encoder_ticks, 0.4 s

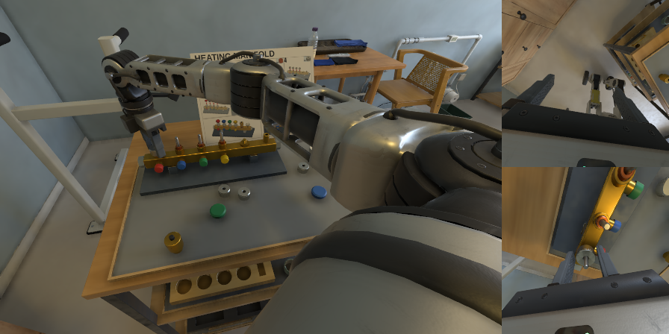R joints 84 23 -83 49 -97 90 -65, 599 -215 907, 0 0 -100, -100 -1 0, 41. L joints -25 125 38 115 122 -83 43, 364 275 1073, 0 0 -100, 0 -100 0, 110. Torso joints 392. Base. Head -47 43. Camera 97 -60 1270, 50 -53 -69, -73 -69 0
3005,2311,1101,2604,943,3070,1306,41,1763,3475,2482,3362,3436,1099,2534,110,392,0,0,2048,1517,2541

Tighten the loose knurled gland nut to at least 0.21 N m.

3001,2310,1110,2603,938,3074,1658,27,1763,3475,2482,3362,3436,1099,2534,110,392,0,0,2048,1517,2541
